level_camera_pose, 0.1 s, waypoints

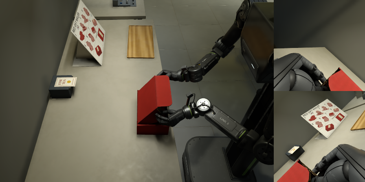R 108 838 882, -82 33 -47, -47 10 88, 2, tips 11 32 105, 18 46 106, 3 47 107, -11 45 102, -23 40 92. L 106 838 662, -81 33 48, 48 -9 87, 2, tips 12 -32 104, 19 -46 105, 3 -47 106, -11 -44 102, -23 -41 92. Base. Camera 991, 1 72 70, 100 -1 0
R527709471418533453453510588002t500500500i500500500m500500500r500500500l500500500 L526710416419533548548491587002t500500500i500500500m500500500r500500500l500500500 B500500500

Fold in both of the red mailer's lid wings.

R532718469417529453452505588000t501503499i499498499m500499499r500499500 L531718417417529548549496587001t501498500i499501500m500501500r500501499l500501500
